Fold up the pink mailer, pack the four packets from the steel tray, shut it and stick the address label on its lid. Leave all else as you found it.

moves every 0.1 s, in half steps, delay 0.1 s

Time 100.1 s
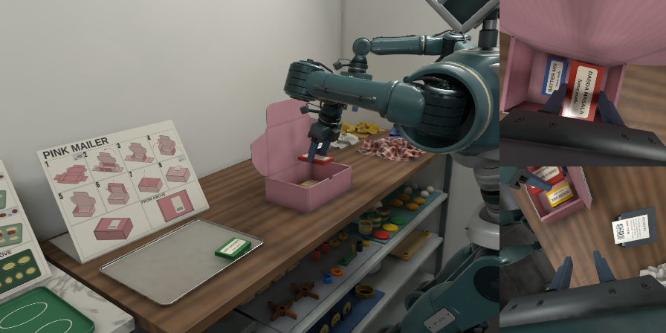C519 R584583641480597485440500580040e668531632 L549614595475594523568500573057e532540517

L499586503
L499570498e507534507
L498554497
L497526499
L500510500
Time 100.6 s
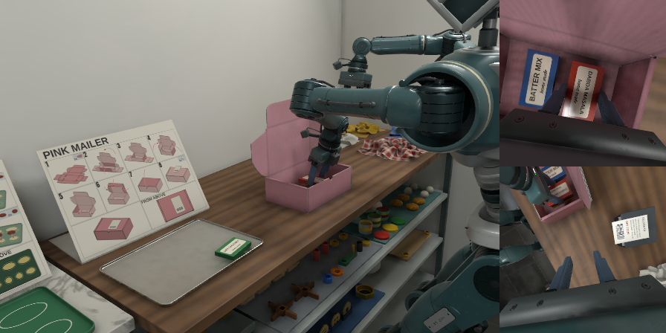C519 R584583641480597485440500580040e668530632 L549633597475594523568500573057e535551521

hold
hold
L499500498500498500514
hold
L500500500500500500500
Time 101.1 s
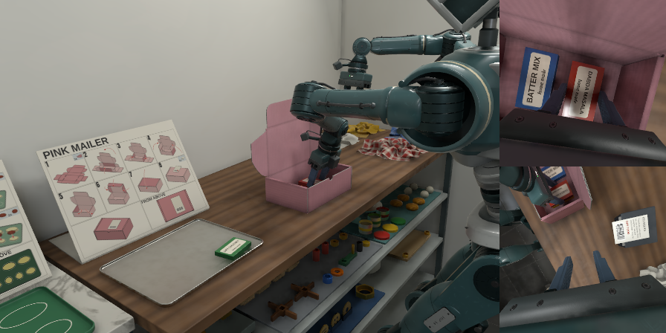C519 R584583641480597485440500580040e668531632 L549634597475594523567500574062e535552521

hold
L500478500
L500438500
L495410496
L491408489e484442477
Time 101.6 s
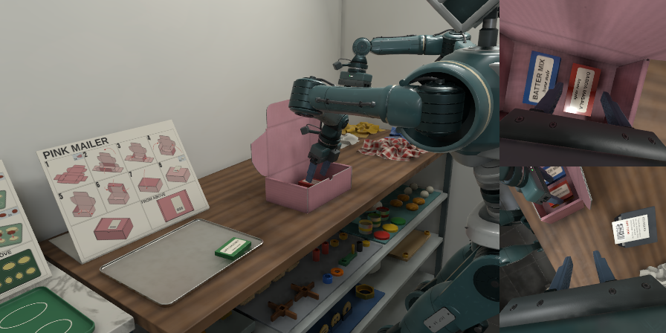C519 R584583641480597485440500580040e668531632 L549626597475594523568500574071e534549521

L480428472500508500500
L467446455500520500500
L454470434500530500500
L443488420500536500500
L437496410498538501500e450490390
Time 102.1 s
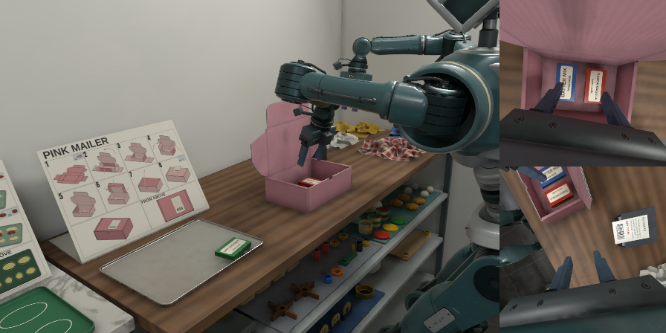C519 R584583641480597485440500580040e668531632 L541612585479594527578500562071e525538508

L437498410497536499500e461490388
L439498409499536498500e469496382
L439500409500536500500e477504380
L439504409500538500500e488510385
L437508407498538501500e496512387
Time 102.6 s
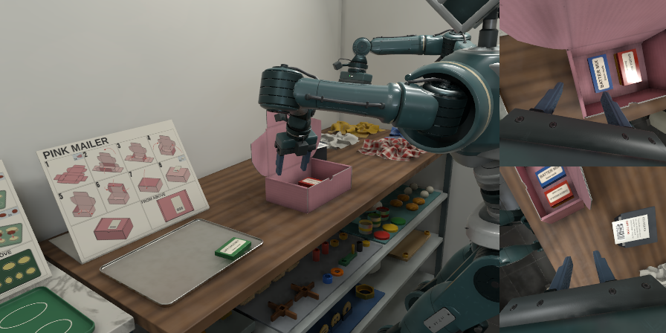C519 R584583641480597485440500580040e668531632 L525611562489594533594500533071e515537477

L437514407498538501500e504516396
L440516408498538501500e510518399
L441520409499536498500e516520408
L440522408499538498500e519522420
L440522408500538500500e521520428
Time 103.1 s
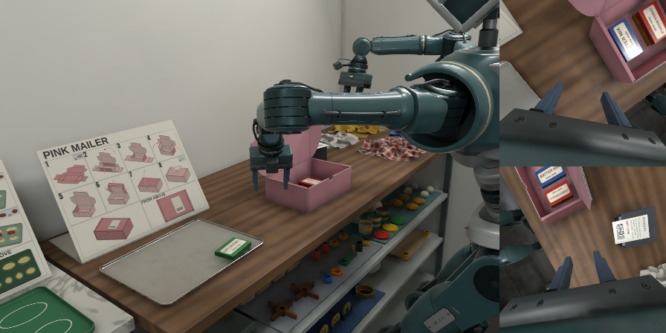C519 R584583641480597485440500580040e668531632 L510615538500594534600499500071e517541450

L440522408498538501500e522518437
L439522406498538501500e521516447
L442524407498538501500e516516462
L440522408500538500500e514514470
L440522408500538500500e509512480
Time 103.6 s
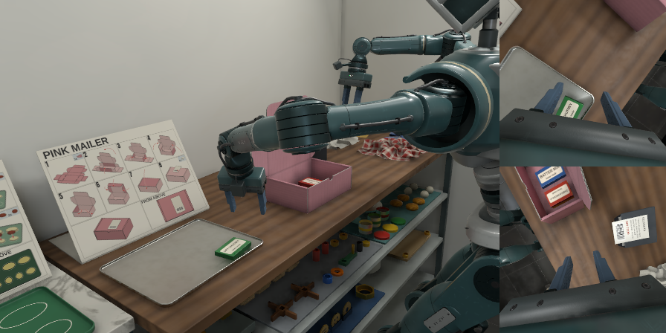C519 R584583641480597485440500580040e668531632 L494621514511594532594500467071e522546435

L450518423500532500500
L466512446500522500500
L482508471498512501500
L494504490498506501500
hold
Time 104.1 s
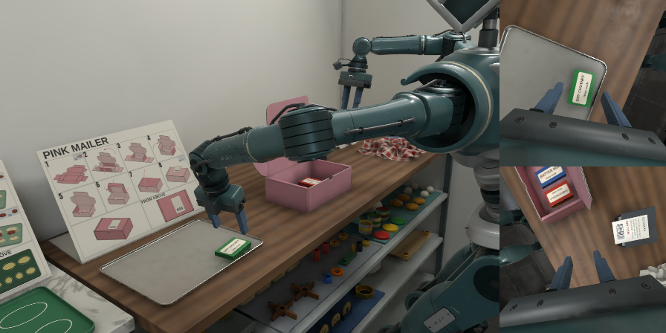C519 R584583641480597485440500580040e668531632 L484624500518594529586500449071e523548432

hold
hold
L503532501
L506564501500502500500
L506570501
L503552501
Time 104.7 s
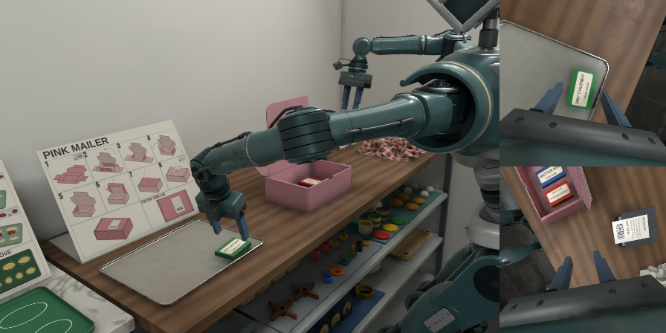C519 R584583641480597485440500580040e668531632 L485630500518594529585499448071e523550433

L500526500
hold
L500504500
L500504500501500502460
L500504500501500502460
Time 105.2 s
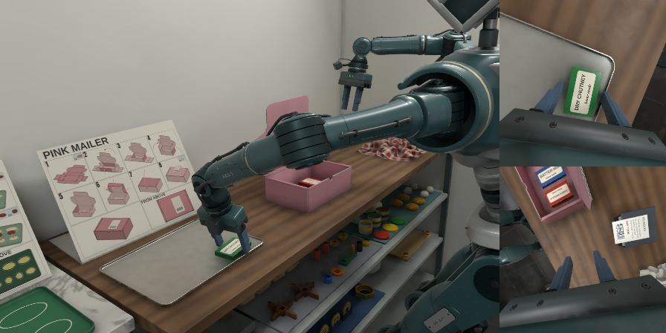C519 R584583641480597485440500580040e668531632 L485637500519594529585499447071e522553435

L498504501501500502460
L498504501501500502460
L498504501501500502490
L498504501501500502490
L497504502501500502490
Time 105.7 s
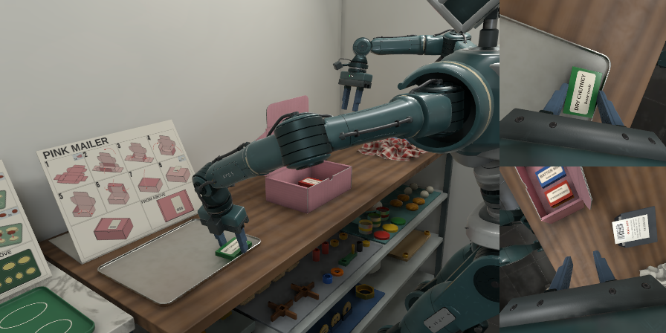C519 R584583641480597485440500580040e668531632 L486637500519594529585499447054e522553435

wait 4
L499468503e502482492
L503434508501498502500
L518424524500488500500
L536440543499476498500
L547454560500468500500
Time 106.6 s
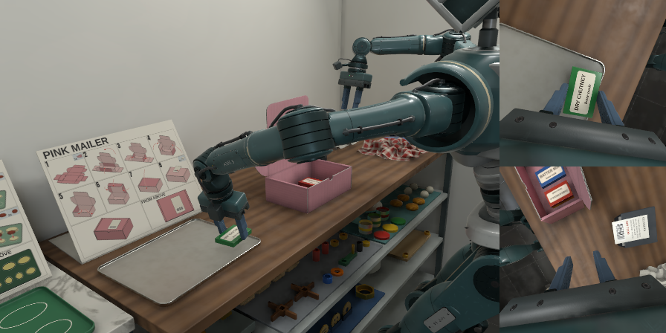C519 R584583641480597485440500580040e668531632 L487627502517594530587500450054e523549432

L555464569500464500500
L558468575500460500500
L557470577500460500500e489484524
L557472580500460500500e483480537
L556476578500460500500e481476545
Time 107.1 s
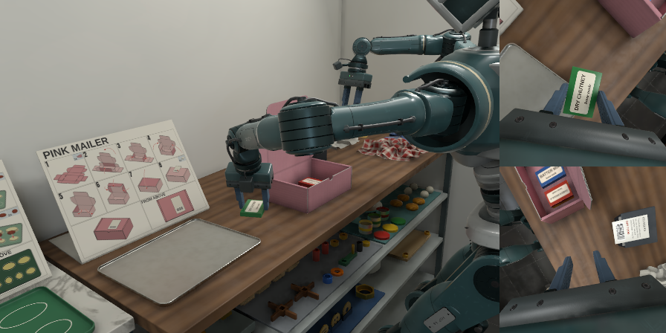C519 R584583641480597485440500580040e668531632 L501617519506594533598500480054e523545433

L557478580502460499500
L555480581502460499500
L553482582502460499500
L554482584500460500500
L555482581500460500500
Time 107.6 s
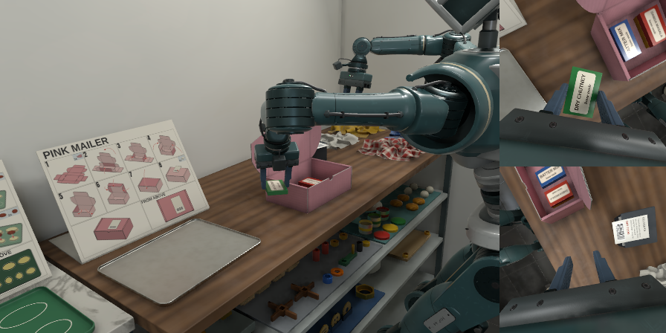C519 R584583641480597485440500580040e668531632 L515612540495594534599500516054e517540449

L555482581502460499500
L555482581502460499500e499478609
L554484579502460499500e507478609
L549488583500460500500e515484615
L540498583500460500500e521496609
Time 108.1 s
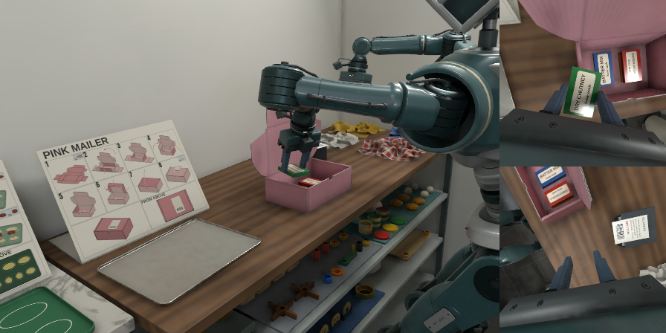C519 R584583641480597485440500580040e668531632 L529607561483594530587500549054e516535476

L522516581502460499500e526508602
L509536575502464499500
L498560550500478500500
L497580525
L497590507
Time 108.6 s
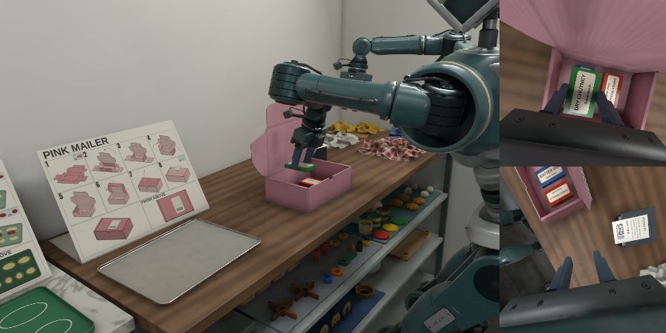C519 R584583641480597485440500580040e668531632 L535613580475594523568500573054e522538501

L500590500
L499572498e506536513
L499552498
L499528498
hold
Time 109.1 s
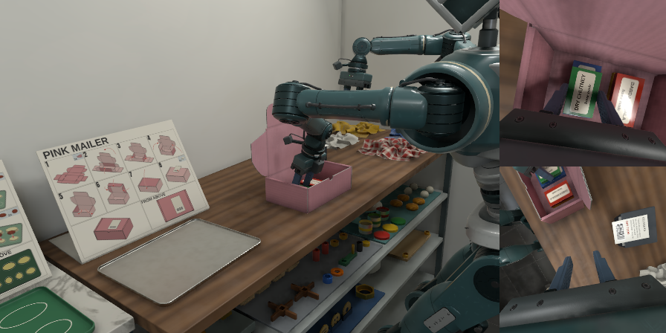C519 R584583641480597485440500580040e668531632 L535633581475594523568500573054e523550505

L500504500500500500500
hold
R494500499500498500497 L500504500498500501514
R467496488502494496500
R435490475504488495500 L499496498
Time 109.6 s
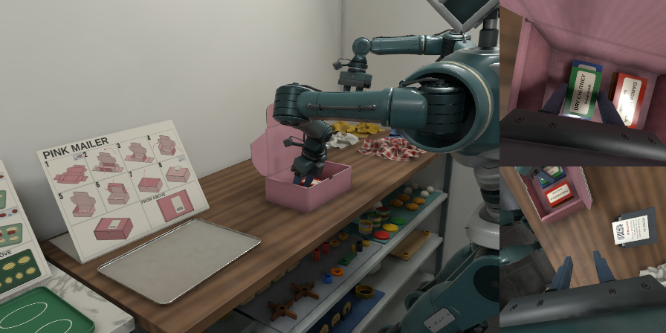C519 R583583641480597485439500579037e667531632 L535634581475594523568500573061e523550505

R417486465504484495500 L499458498
R417486465504484495500 L497420499
R420486465504486495500e407484475 L497406499e492444484
R423486468504488495500 L496412498500502500468e495444480
R440488476503490498500 L490422492499514498500
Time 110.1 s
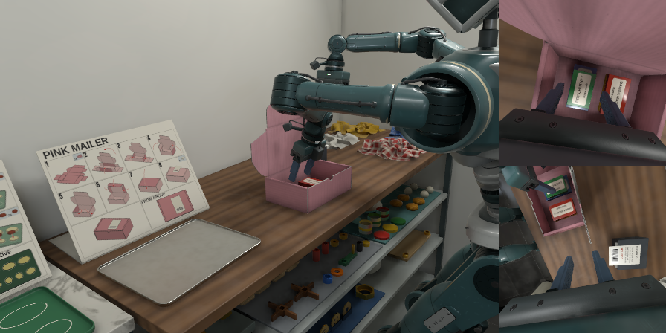C519 R562580632488598486429501571037e646528629 L534619580475594523568500573067e522543503

R463494485502494499500 L487436487496528498500
R484498493 L483450484494536499500
R493498497503498501500 L482456483496538500500
R500500500 L478458480496538500500
R500500500500500500500 L479458478494538499500
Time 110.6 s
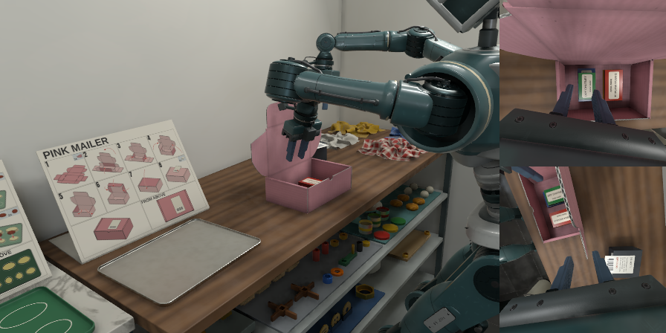C519 R555578629489599487426501568037e636527625 L530605577482595526585502553036e519535494

L477458479494538499500
L480460479494538499500
L480462479496540500500
L479460478496540500500e498486473
L479460478494538499500
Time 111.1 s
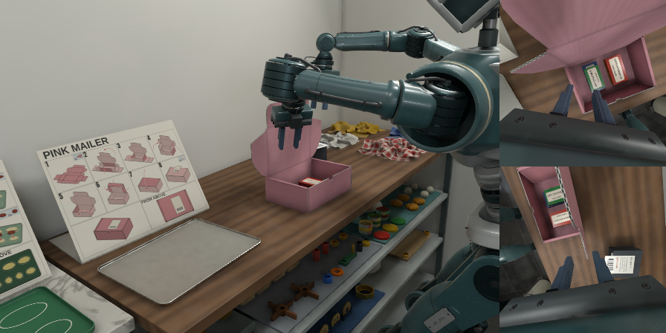C519 R555578629489599487427501568037e635527625 L525594571491596527598503520036e517533484

L477458479494538499500
L478460480494538499500
L475462483496538500500
L473464486496540500500
L466468491494540499500
